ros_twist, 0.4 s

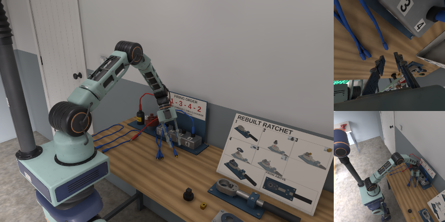R 538 -64 79, -18 -51 -84, 77 -60 20, 34. Base. Camera -338 -742 737, 70 59 -40, 65 -76 1

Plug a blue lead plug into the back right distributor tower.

twist: {linear: {x: 0.014, y: 0.001, z: -0.084}, angular: {x: 0.03, y: -0.01, z: 0.00}}
gripper: {position: 0.034}
cmd_vel: {linear: {x: 0.000, y: 0.000}, angular: {z: 0.000}}
